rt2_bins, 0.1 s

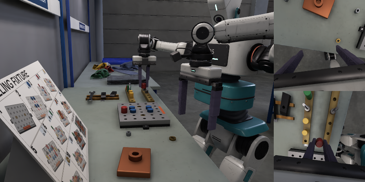R 337 -304 106, -1 -1 -100, -95 31 0, 28. L 451 271 128, 0 0 -100, 0 -100 0, 128. Base. Camera 895 758 372, -42 -87 -25, -90 43 2

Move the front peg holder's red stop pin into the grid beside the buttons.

0 143 142 128 128 128 128 255 128 128 128 128 128 128 0 128 128 128
